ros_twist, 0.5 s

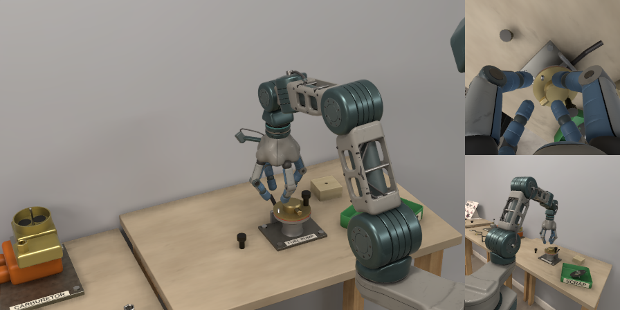R 620 -108 138, 0 0 -100, -38 -93 0, 44, tips 0 -32 158, 32 0 157, 0 32 158, -32 0 158. Base. Camera -460 1125 1142, 62 -62 -48, -72 -69 -4

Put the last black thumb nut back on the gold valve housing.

twist: {linear: {x: 0.051, y: 0.119, z: -0.048}, angular: {x: -0.01, y: 0.01, z: 2.00}}
gripper: {position: 0.044}
thumb: {thumb_x: 0.000, thumb_y: 0.000, thumb_z: 0.000}
index: {index_x: 0.000, index_y: 0.000, index_z: 0.000}
middle: {middle_x: 0.000, middle_y: 0.000, middle_z: 0.000}
ring: {ring_x: 0.000, ring_y: 0.000, ring_z: 0.000}
cmd_vel: {linear: {x: 0.000, y: 0.000}, angular: {z: 0.000}}
